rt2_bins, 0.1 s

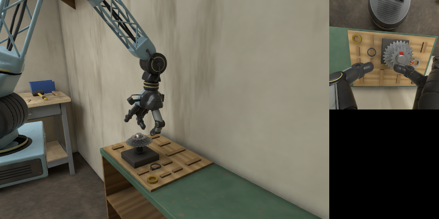R 551 -27 162, -9 6 -99, -16 98 8, 49, tips 0 -38 160, 30 124 157, 0 34 160, -30 123 159. Camera 205 -837 505, 45 85 -28, 88 -47 -2

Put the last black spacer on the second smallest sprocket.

0 129 121 121 124 126 92 179 128 128 128 128 128 128 128 128 128 128 128 128
